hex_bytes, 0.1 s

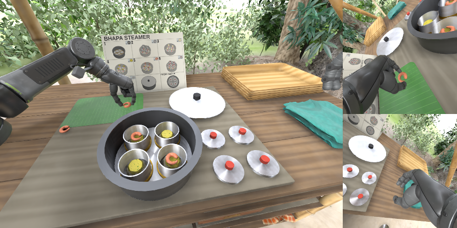R 346 138 242, 0 100 -1, 6 1 100, 33, tips 15 23 124, 23 71 125, 7 71 125, -10 40 66, -21 39 59. L -188 310 457, 0 100 0, -99 0 -17, 17, tips 15 -24 124, 15 -69 125, 7 -43 71, -10 -40 63, -22 -39 57. Base. Camera 381, -1 63 78, 100 1 0

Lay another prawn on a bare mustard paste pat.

800800800800800800A738008008008008008008008008008008008008008008008347E07BD80E7F771EFA1800800800800800800800800800800800800800800800800800800
